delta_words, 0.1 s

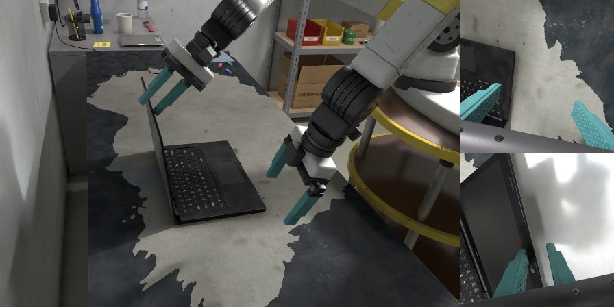R -144 382 785, -64 74 -21, -70 -68 -22, 30. L 149 483 618, -27 95 17, 25 23 -94, 110. Camera 1323, 5 54 84, 100 -9 0

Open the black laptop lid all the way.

R left 29 down 6 near 8 tipaway 0 close 1 L right 0
